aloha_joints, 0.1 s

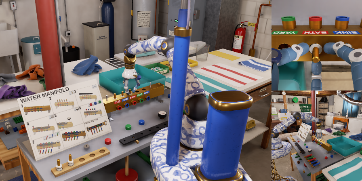R joints -4 50 25 67 -20 68 -55, 614 175 130, -1 0 -100, 10 99 0, 28, tips 0 -23 146, 19 11 147, -19 10 146. Torso joints 581. Base. Camera -935 529 856, 88 -22 -41, -24 -97 2
[-0.071, 0.868, 0.434, 1.167, -0.348, 1.184, -0.965, 0.20, 0.000, -0.023, 0.146, 0.019, 0.011, 0.147, -0.019, 0.010, 0.146, 0.581, 0.000, 0.000, 0.000]

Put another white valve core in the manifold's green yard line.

[-0.070, 0.858, 0.436, 1.168, -0.345, 1.192, -0.966, 0.21, 0.000, -0.023, 0.146, 0.020, 0.012, 0.147, -0.020, 0.011, 0.146, 0.581, 0.000, 0.000, 0.000]
